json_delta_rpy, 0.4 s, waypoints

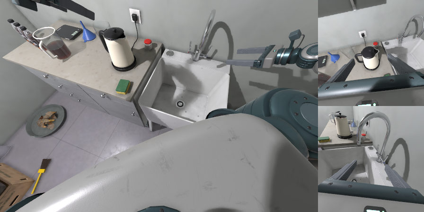R 392 -612 1078, 82 30 -50, 34 -94 0, 110. L 692 46 1278, 49 -59 -64, -77 -64 0, 128. Camera 110 -28 1475, 41 -19 -89, -42 -91 0

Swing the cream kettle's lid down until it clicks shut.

{"right": {"position": {"x": 0.6, "y": -0.3, "z": -0.4}}, "left": {"position": {"x": -8.1, "y": 9.6, "z": 14.1}, "rotation": {"roll": 0.0, "pitch": 0.3, "yaw": -0.2}}}
